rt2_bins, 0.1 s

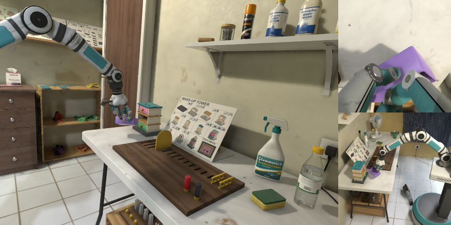R 722 200 859, 21 8 -98, 56 81 19, 3, tips 0 0 143, -20 7 93, 6 12 149, -6 12 149, -47 -15 147. Base. Camera 416 -919 1153, 48 85 -20, 88 -47 10

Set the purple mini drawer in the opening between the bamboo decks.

0 133 137 127 134 119 104 255 128 128 128 128 128 128 128 128 128 128 128 128 128 128 128 128 128 128
